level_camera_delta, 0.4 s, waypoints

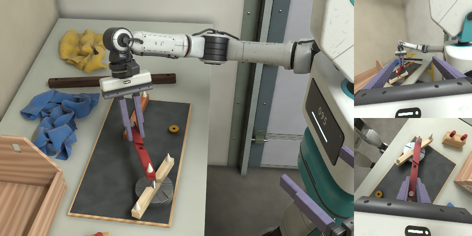R -116 830 853, 14 90 -40, -95 0 -33, 21. L 248 594 521, -48 7 88, 88 -1 48, 128. Base. Camera 940, 0 67 74, 100 0 0

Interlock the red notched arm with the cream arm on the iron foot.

R520505435500474500480 L501500500 B500500500
